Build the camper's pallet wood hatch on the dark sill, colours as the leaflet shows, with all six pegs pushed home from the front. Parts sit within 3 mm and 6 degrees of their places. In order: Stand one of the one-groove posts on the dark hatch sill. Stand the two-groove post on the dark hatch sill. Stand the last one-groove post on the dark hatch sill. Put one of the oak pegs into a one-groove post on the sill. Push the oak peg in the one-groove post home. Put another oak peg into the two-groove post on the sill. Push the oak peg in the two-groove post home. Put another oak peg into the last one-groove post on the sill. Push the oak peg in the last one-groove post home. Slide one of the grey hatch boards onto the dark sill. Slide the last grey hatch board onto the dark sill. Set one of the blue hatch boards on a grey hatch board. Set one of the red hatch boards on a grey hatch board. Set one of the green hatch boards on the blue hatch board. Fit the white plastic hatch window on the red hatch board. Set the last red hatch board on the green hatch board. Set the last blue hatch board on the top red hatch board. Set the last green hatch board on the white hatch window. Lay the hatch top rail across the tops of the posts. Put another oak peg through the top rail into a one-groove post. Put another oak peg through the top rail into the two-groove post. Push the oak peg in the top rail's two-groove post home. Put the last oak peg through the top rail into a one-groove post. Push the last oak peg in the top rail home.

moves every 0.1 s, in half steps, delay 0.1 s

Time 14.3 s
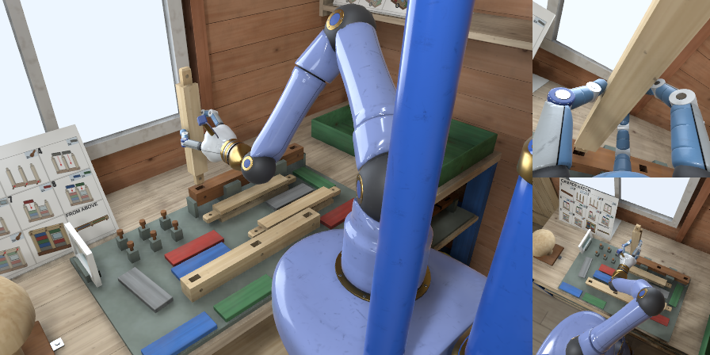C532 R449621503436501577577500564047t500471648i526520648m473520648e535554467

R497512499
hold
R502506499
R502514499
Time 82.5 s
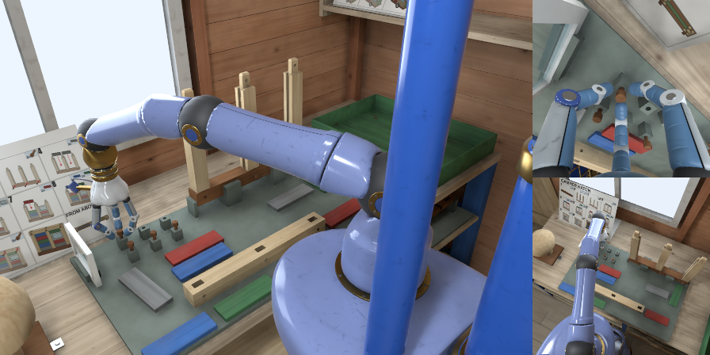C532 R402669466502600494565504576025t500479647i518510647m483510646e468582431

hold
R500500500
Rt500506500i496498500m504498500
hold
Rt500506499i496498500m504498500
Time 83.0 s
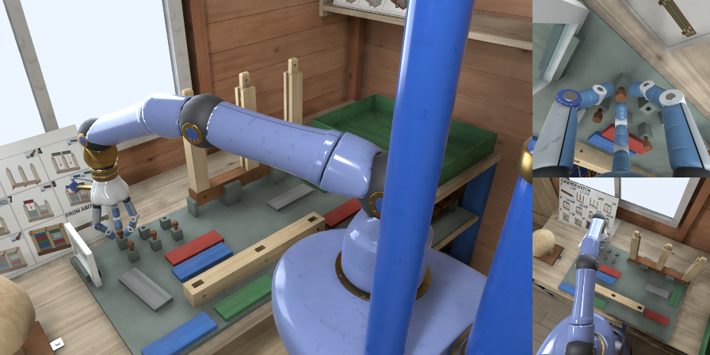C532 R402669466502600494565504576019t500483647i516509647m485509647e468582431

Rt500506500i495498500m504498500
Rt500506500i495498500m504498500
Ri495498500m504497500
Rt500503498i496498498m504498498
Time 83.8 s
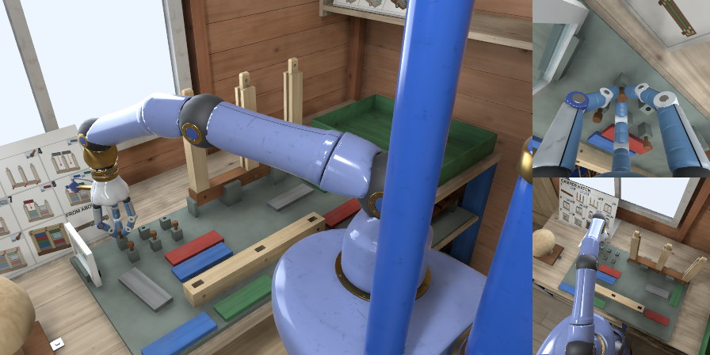C532 R402669466502600494565504576009t500489646i512506646m489507646e468582431

Ri485492491
hold
hold
R500484500
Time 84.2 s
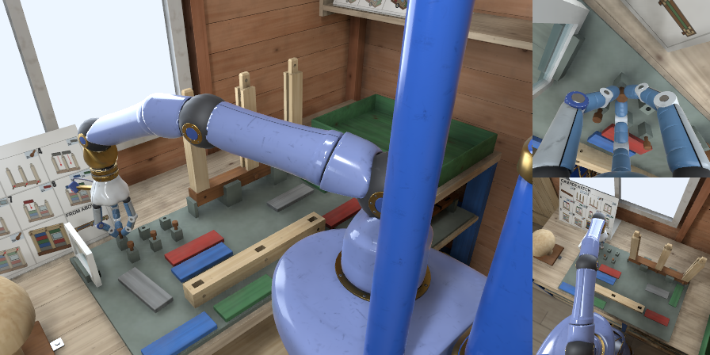C532 R402669466502600494565504576009t500489646i511506646m489507646e468582431

R503468501
R512454501505498506500
R521452503510496513500
R538462502516492519500
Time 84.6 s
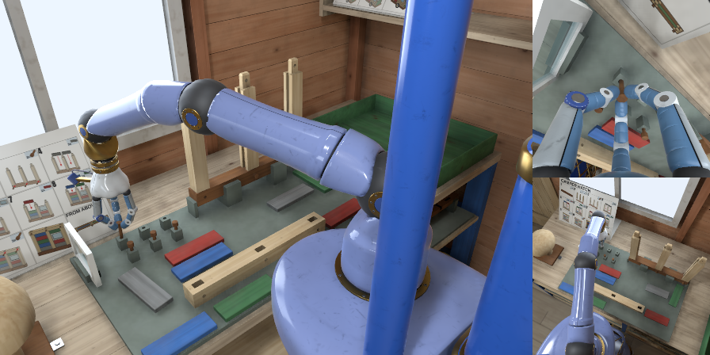C532 R404661467497600497564504577009t500489646i511506646m489507646e471569429

R551478505522490523500
R557486504525490526500
R559488504525490526500
R560488505525490526500
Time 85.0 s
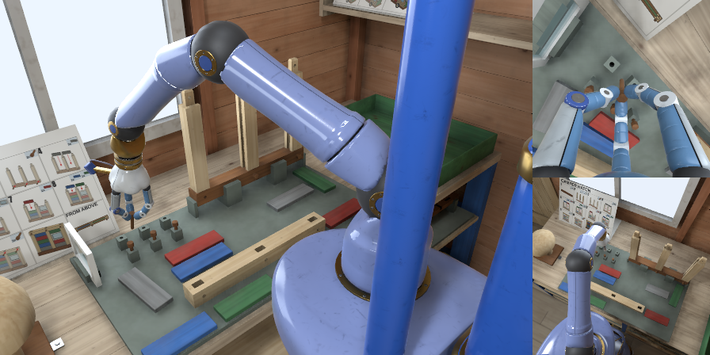C532 R414657468478597513557502582009t500489646i511506646m489507646e481546424

R558490506524490524500
R555492505526490523500
R551492505528492522500
R548494504529494524500
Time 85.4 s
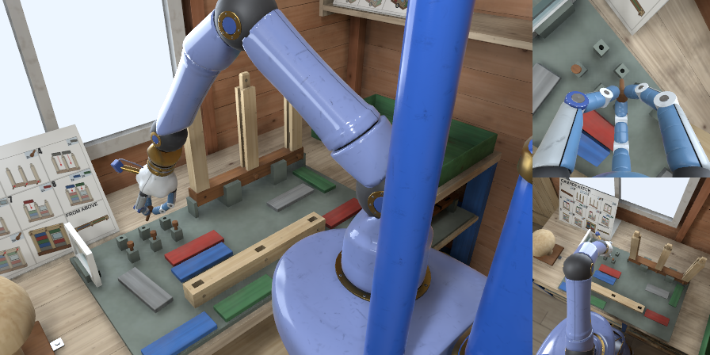C532 R425655470460587529552495585009t500489646i511506646m489507646e491536423

R543496502529494524500
R537498498532494521500
R530498499533498518500e477508475
R523502498534500517500e462522471
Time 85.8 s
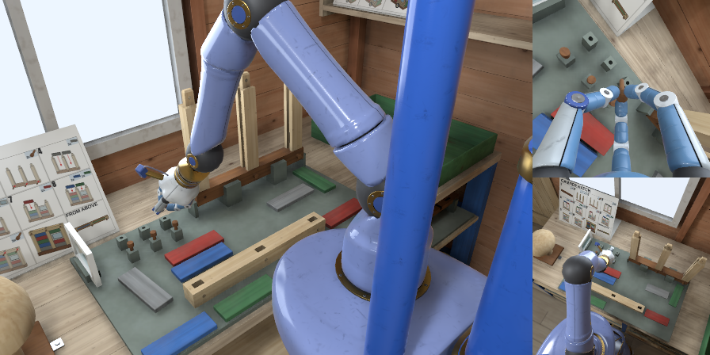C532 R433654470447572545550484585009t500489646i511506646m489507646e491534421

R520506500534502517500e452534474
R524512504536504516500e445548481
R529518511538506515500
R538524520537506514500
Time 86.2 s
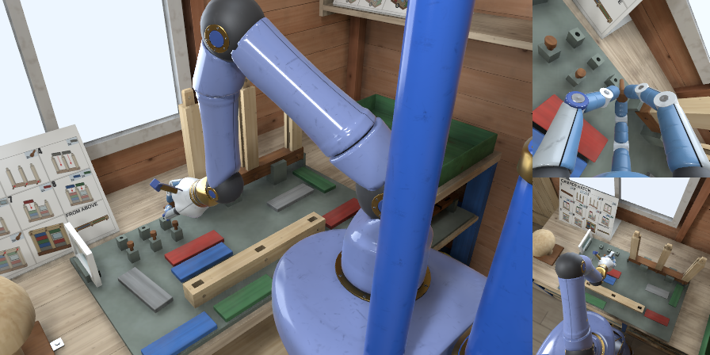C532 R439656472440549563555468577009t500489646i511506646m489507646e481543417

R548532528537504514500
R563540541536502516500
R571546549536502516500
R569546549533502513500
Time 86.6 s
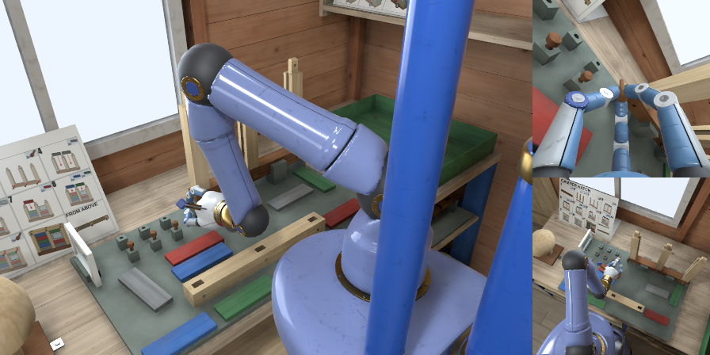C532 R452663481437526573560455567009t500489646i511506646m489507646e470565424

R562540544527502512500e482624542
R546532534519502509500
R530522521514502507500
R517512512
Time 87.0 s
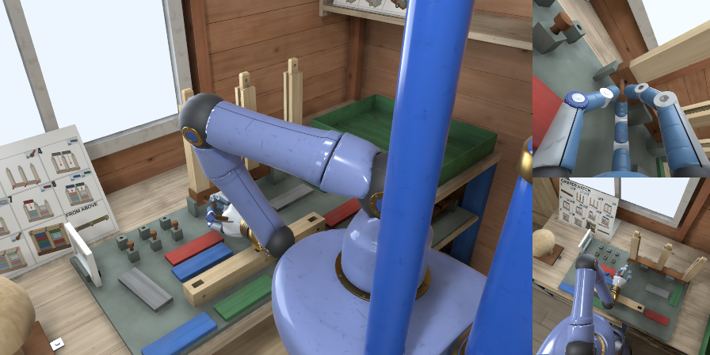C532 R460668487437513576562451560009t500489646i511506646m489507646e468585431

R507504506503500501500
hold
hold
R497496503
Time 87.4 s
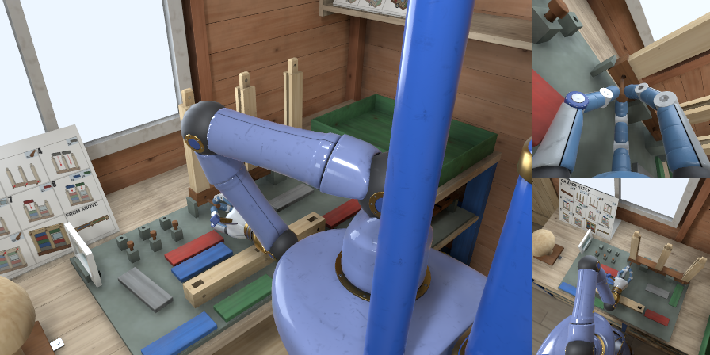C532 R461668487437512576563450560009t500489646i511506646m489507646e468586432

R493494508
R490496511
R490498511
R489502514
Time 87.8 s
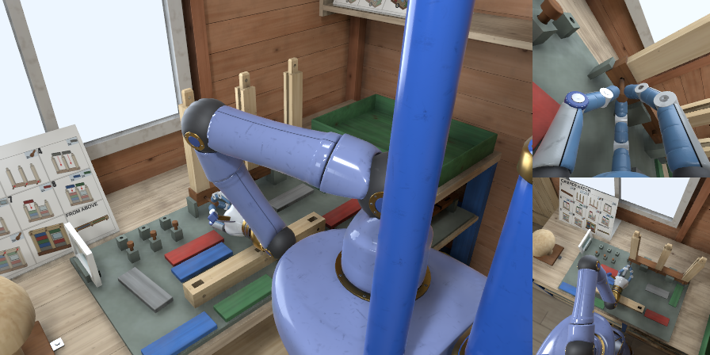C532 R459667489437512576563450560009t500489646i511506646m489507646e469585432

R485504516
R483506517
R482506519
R482504519
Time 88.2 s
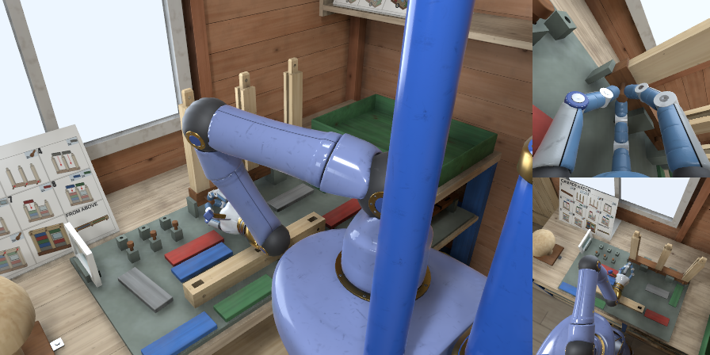C532 R456668493437512576563450560009t500489646i511506646m489507646e469585433

R484500518
R492500510
hold
hold
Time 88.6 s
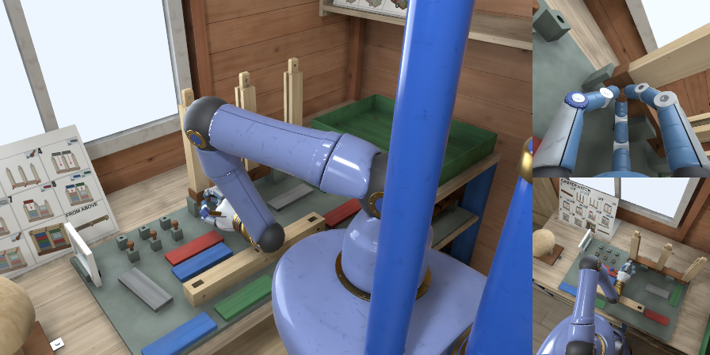C532 R454669495437512576563450560009t500489646i511506646m489507646e469585434

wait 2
Rt500511494i484493491m517492489
R499500503t500506497i492496496m509496495
Rt500501500i500499500m500499500
R499500503t500499500i501500500m499500500
Rt500498500i501501500m499500500
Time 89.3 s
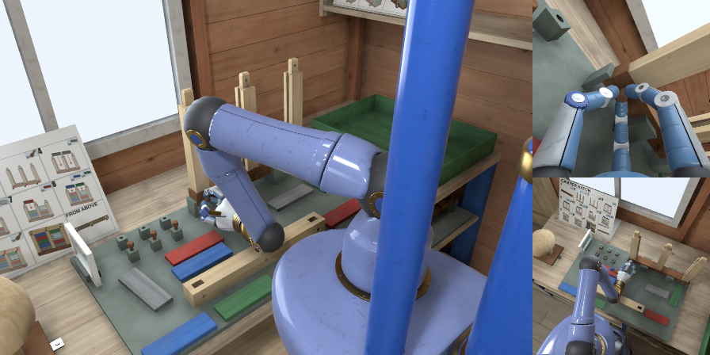C532 R454669496437512576563450560013t500487647i513507646m487507647e469585434

R498500501t500498499i501501499m499501499
R497500503t500497499i502501499m498501499
R501498497t500495500i505503500m496503500
R510498489t500495501
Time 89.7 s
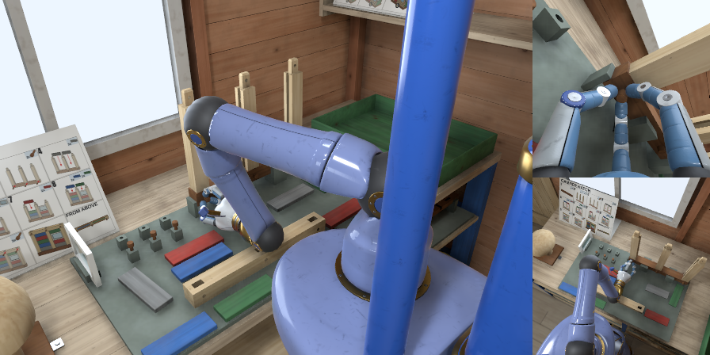C532 R454669495437512576563450560019t500483646i516509646m484509646e469584434

R514500483t500496501i502502501m498501501
R514500483m499500500
R508496483
R496490486e492492484
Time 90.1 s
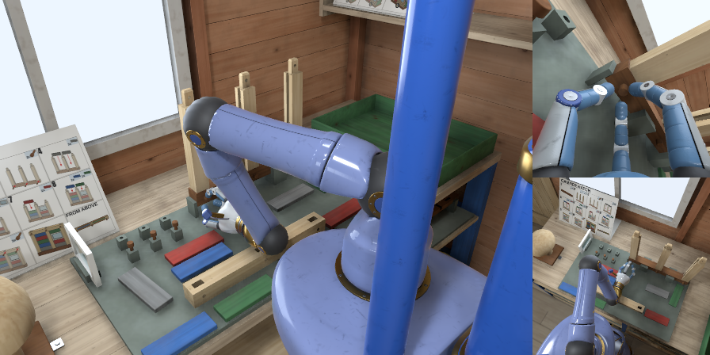C532 R456668492437512576563450560024t500480647i517510646m483510646e469584433

R487488486e495490485
R484488485e496488486
R486488493
R486492504
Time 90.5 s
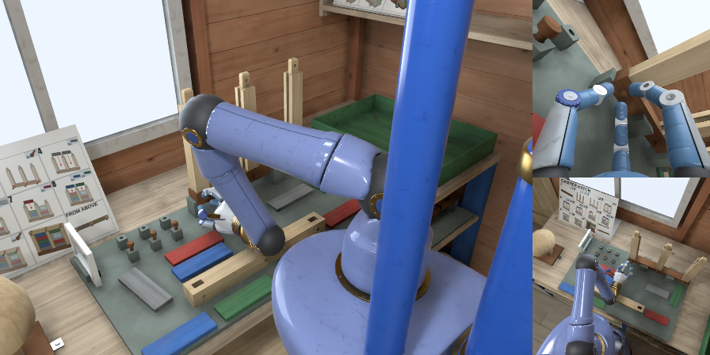C532 R453666490437512576563450560024t500480647i517510646m483510646e468582430

R489498510
R491500513
R493500510
hold
